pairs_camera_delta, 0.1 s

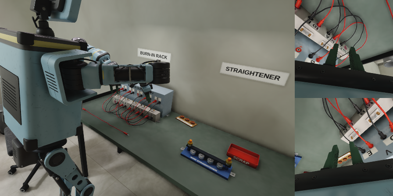R 7 10 1109, 20 82 53, -27 -47 84, 28. L -247 -50 1216, -4 74 67, -100 -7 1, 28. Base. Camera 641, 7 -91 -40

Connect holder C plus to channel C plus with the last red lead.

R: position x=-30 y=+16 z=-21 rotation rx=-1.7 ry=+8.1 rz=+3.8 | L: position x=-45 y=+3 z=+2 rotation rx=+0.2 ry=-7.9 rz=-3.1 | base forward=+0 left=+0 turn_left=+0.0
